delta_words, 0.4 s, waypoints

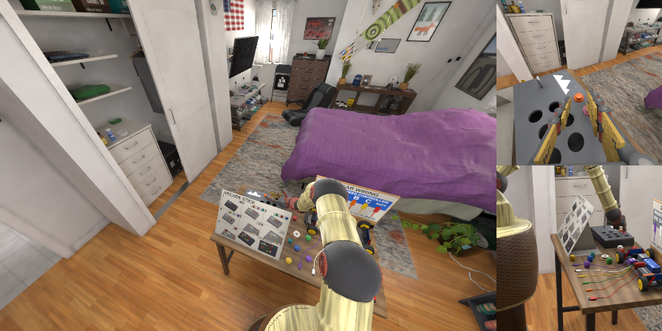R 155 926 746, -53 52 67, 77 -4 64, 34. Base. Camera 1021, 0 65 76, 100 0 0

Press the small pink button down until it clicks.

R left 3 down 21 near 6 tipnear 3 open 1
